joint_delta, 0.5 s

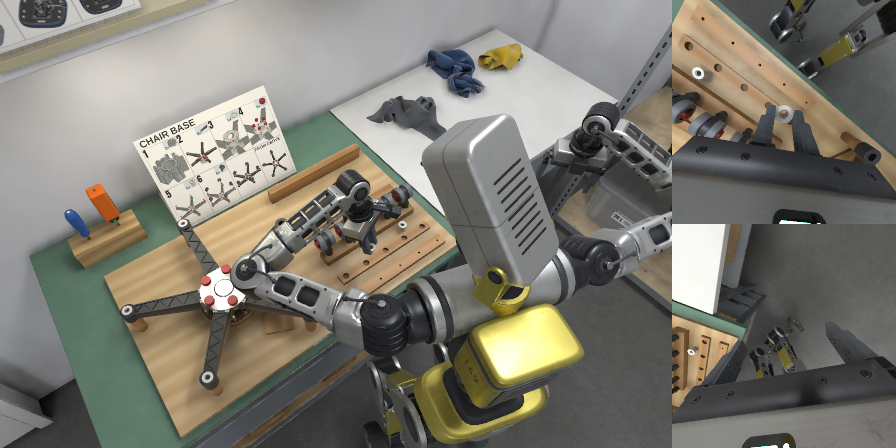R joints 134 89 -109 122 -76 110 -110, 300 -380 257, 0 0 -100, -57 -82 0, 110. L joints 72 47 -64 123 100 -100 -61, 324 134 176, -18 -18 -97, -69 73 -1, 24. Torso joints 377. Base. Camera -231 401 1124, 55 -18 -81, -31 -95 -1

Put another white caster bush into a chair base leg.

R500500500500500500500500 L415835581616582522263495
